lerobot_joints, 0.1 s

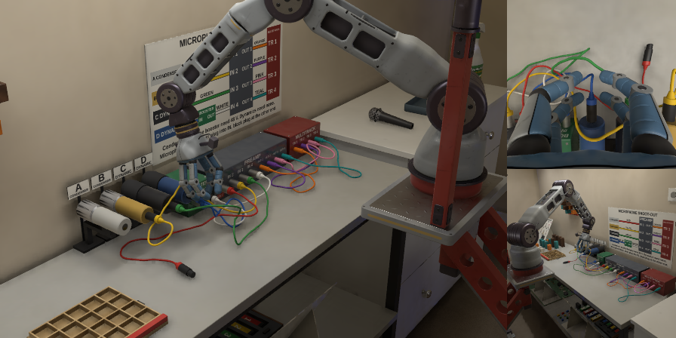R joints -23 55 83 9 62 -72, 702 258 134, -36 0 -93, 1 100 0, 23, tips 19 -20 147, 18 19 147, -18 20 147, -18 -20 146. Torso joints 549. Base. Camera -308 1359 866, 56 -72 -41, -79 -62 0
{"j1.pos": -23.4, "j2.pos": 54.9, "j3.pos": 83.1, "j4.pos": 9.2, "j5.pos": 61.6, "j6.pos": -72.0, "grip.pos": 18, "thumb_x.pos": 18.6, "thumb_y.pos": -19.8, "thumb_z.pos": 146.5, "index_x.pos": 18.4, "index_y.pos": 19.4, "index_z.pos": 146.6, "middle_x.pos": -18.4, "middle_y.pos": 20.3, "middle_z.pos": 146.7, "ring_x.pos": -18.4, "ring_y.pos": -20.1, "ring_z.pos": 146.4, "t1.pos": 549.2, "forward.pos": 0.0, "left.pos": 0.0, "turn_left.pos": 0.0}

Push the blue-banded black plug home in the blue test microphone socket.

{"j1.pos": -23.3, "j2.pos": 56.2, "j3.pos": 83.0, "j4.pos": 9.1, "j5.pos": 60.4, "j6.pos": -72.2, "grip.pos": 19, "thumb_x.pos": 18.6, "thumb_y.pos": -20.3, "thumb_z.pos": 146.6, "index_x.pos": 18.4, "index_y.pos": 19.6, "index_z.pos": 146.6, "middle_x.pos": -18.4, "middle_y.pos": 19.9, "middle_z.pos": 146.7, "ring_x.pos": -18.4, "ring_y.pos": -19.7, "ring_z.pos": 146.3, "t1.pos": 549.2, "forward.pos": 0.0, "left.pos": 0.0, "turn_left.pos": 0.0}
